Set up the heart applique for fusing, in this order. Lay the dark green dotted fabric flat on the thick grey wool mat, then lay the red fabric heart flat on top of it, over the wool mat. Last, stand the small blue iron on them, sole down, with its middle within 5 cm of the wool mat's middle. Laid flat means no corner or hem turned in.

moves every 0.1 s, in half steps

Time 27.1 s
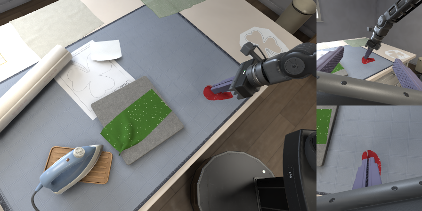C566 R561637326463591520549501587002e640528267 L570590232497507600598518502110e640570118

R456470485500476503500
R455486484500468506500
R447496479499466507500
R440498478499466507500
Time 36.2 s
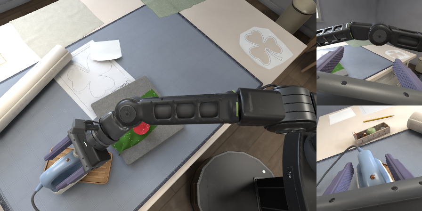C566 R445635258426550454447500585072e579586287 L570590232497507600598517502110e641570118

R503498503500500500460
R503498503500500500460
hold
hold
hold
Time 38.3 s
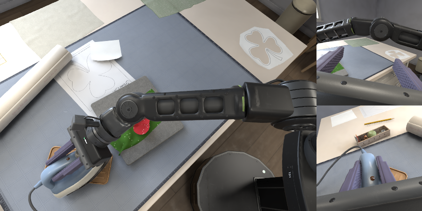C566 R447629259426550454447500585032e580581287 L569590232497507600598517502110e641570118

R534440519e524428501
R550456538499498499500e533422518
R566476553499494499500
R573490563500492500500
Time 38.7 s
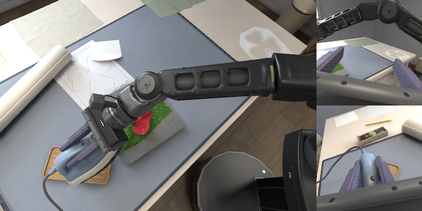C566 R458622268428550452445500584032e587564292 L569590232497507600598517502110e641570118

R576494563500492500500
R576496563499492499500
R574496561499490499500
R574496561500490500500
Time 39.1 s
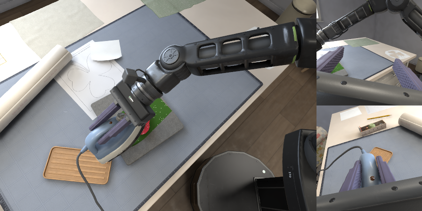C566 R474621281431550448440500580032e596553303 L569590232497507600598517502110e641570118

R573498563500492500500
R572502561499492499500
R567510557499490499500
R549526542
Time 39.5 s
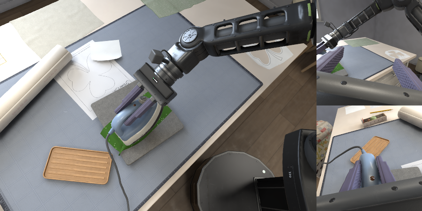C566 R488623294434550444435500576032e604548312 L570590232497507600598517502110e641570118

R529540525
R514544511
R507534504
R503518500
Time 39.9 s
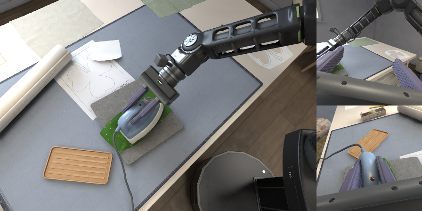C566 R491631296434549444435500576032e604550315 L570590232497507600598518502110e641570118

hold
hold
hold
L501498501
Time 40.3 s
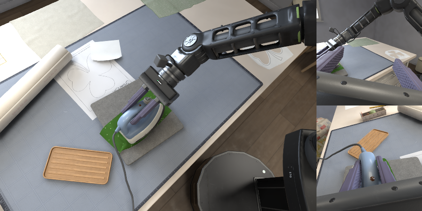C566 R491631296434550444435500576032e603550315 L570590232497507600598518502110e640570118

hold
R503514500
R503518500e491508494
R504522501
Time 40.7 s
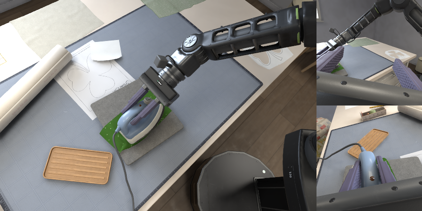C566 R491631295434550444435500576033e603550314 L570590232497507600598518502110e641570118

R501522501
R501522501
R501522501
R501498501
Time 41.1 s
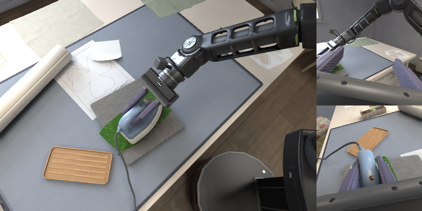C566 R491633295434550444435500576033e602551314 L570590232497507600598518502110e641570118

hold
hold
R503498500500500500500
hold
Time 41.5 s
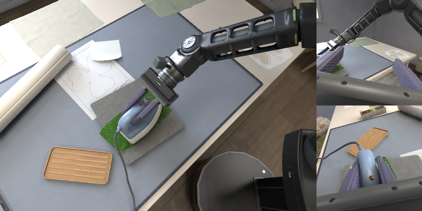C566 R491632295434550444435500576033e603551314 L569590232497507600598517502110e641570118

hold
hold
hold
hold
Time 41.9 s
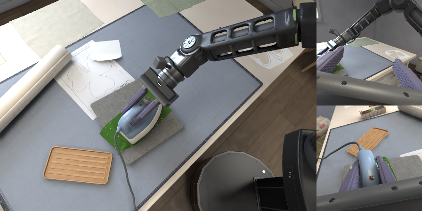C566 R491632295434550444435500576033e603551314 L569590232497507600598517502110e641570118

hold
hold
hold
hold
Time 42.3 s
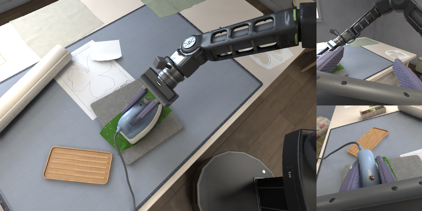C566 R491632295434550444435500576033e603551314 L569590232497507600598517502110e641570118

hold
hold
hold
hold
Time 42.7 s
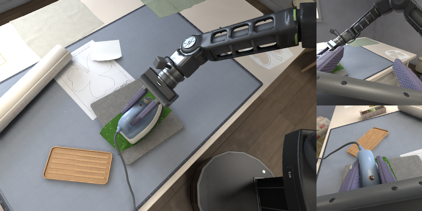C566 R491632295434550444435500576033e603551314 L569590232497507600598517502110e641570118

hold
hold
hold
hold
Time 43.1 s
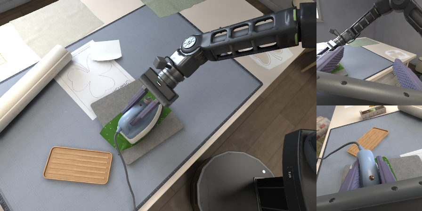C566 R491632295434550444435500576033e603551314 L569590232497507600598517502110e641570118

hold
hold
hold
hold
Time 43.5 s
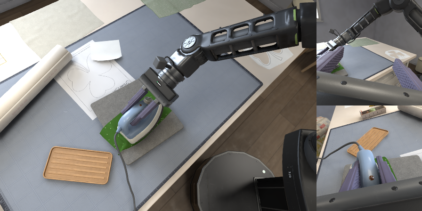C566 R491632295434550444435500576033e603551314 L569590232497507600598517502110e641570118

hold
hold
hold
hold
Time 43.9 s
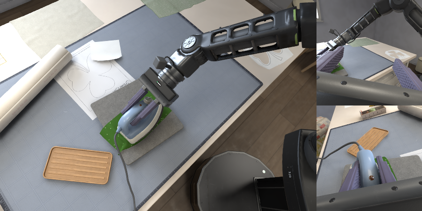C566 R491632295434550444435500576033e603551314 L569590232497507600598517502110e641570118

hold
hold
hold
hold
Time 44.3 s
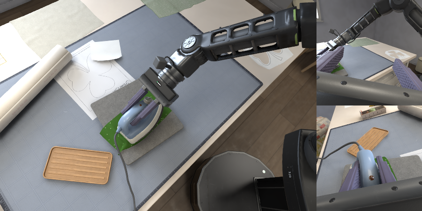C566 R491632295434550444435500576033e603551314 L569590232497507600598517502110e641570118

hold
hold
hold
R504484501500500500500
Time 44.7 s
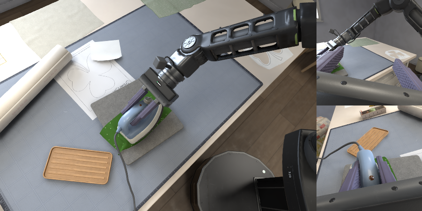C566 R491632296434550444435500576033e603551314 L569590232497507600598517502110e641570118

R503470503503500503500
R501466501507500507500
R500476503510500510500
R499486504514500514500
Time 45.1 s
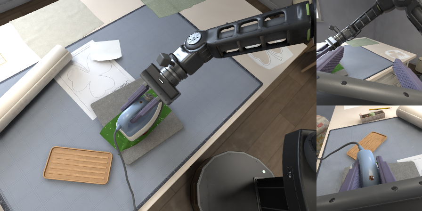C566 R490627296431550447435491576033e606547313 L570590232497507600598517502110e641570118

R499498504517500517500
R499506504514500514500
R501512504509500508500
R503518500
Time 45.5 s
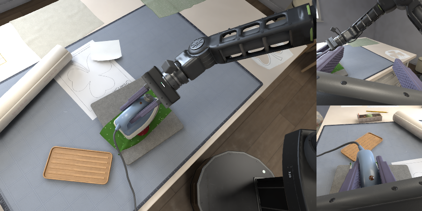C566 R490629297427548452437478574033e607547314 L569590232497507600598517502110e641570118

R503518500501500501500
R503510500
hold
hold
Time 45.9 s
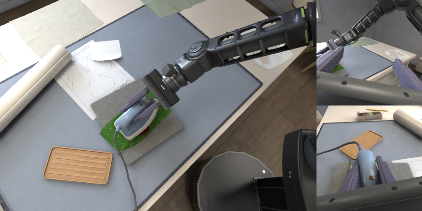C566 R490632297427548452437478574033e606548315 L569590232497507600598517502110e641570118

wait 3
R501496499
hold
hold
R503498500
hold
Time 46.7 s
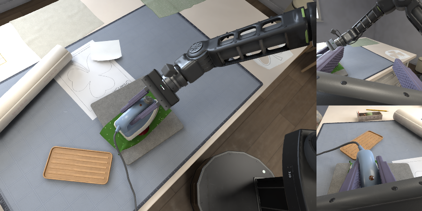C566 R490632296427548452437478574033e606548314 L569590232497507600598517502110e641570118

hold
R503500500
R503504500
R501506501
